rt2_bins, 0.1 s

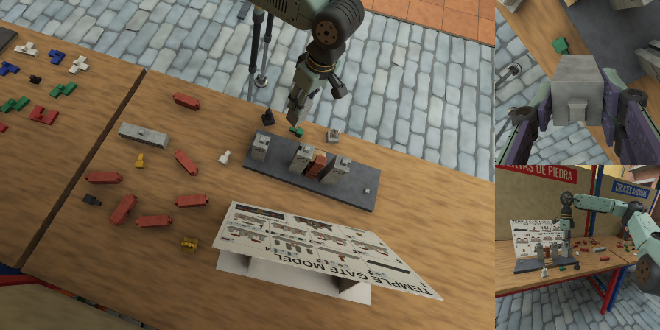R 656 150 190, -1 -1 -100, 85 -53 0, 39. Base. Camera 1093 126 761, -36 -8 -93, -34 94 5

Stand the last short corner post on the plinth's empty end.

0 129 150 127 129 128 138 192 128 128 128
